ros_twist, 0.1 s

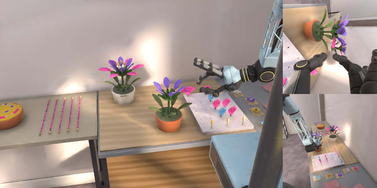R 695 101 214, 31 87 -37, 16 34 93, 17, tips 0 -21 176, 30 125 156, 0 19 178, -30 119 162. Camera -433 467 864, 86 -6 -51, -9 -100 -3

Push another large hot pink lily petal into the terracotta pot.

twist: {linear: {x: 0.151, y: 0.005, z: -0.019}, angular: {x: -0.63, y: 0.60, z: -1.09}}
gripper: {position: 0.017}
thumb: {thumb_x: 0.000, thumb_y: 0.000, thumb_z: 0.000}
index: {index_x: 0.000, index_y: 0.000, index_z: 0.000}
middle: {middle_x: 0.000, middle_y: 0.000, middle_z: 0.000}
ring: {ring_x: 0.000, ring_y: 0.000, ring_z: 0.000}
